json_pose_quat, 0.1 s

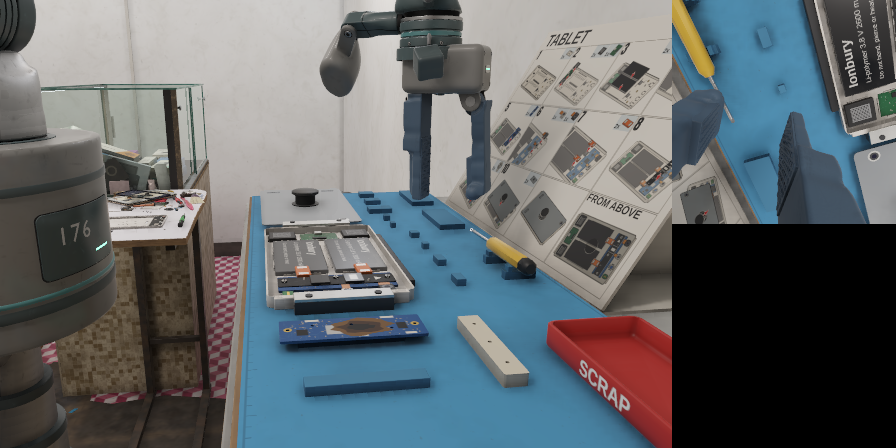R 639 -37 84, 1 -1 -100, -97 25 -1, 47. Base. Camera 675 -642 203, -21 94 -26, 98 22 0
{"arm": {"position": [0.639, -0.037, 0.084], "rotation": [0.000, -0.611, 0.792, -0.007], "gripper": 0.047}, "base": [0.000, 0.000, 0.000]}

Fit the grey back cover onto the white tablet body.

{"arm": {"position": [0.593, -0.001, 0.084], "rotation": [-0.003, -0.514, 0.858, -0.001], "gripper": 0.050}}
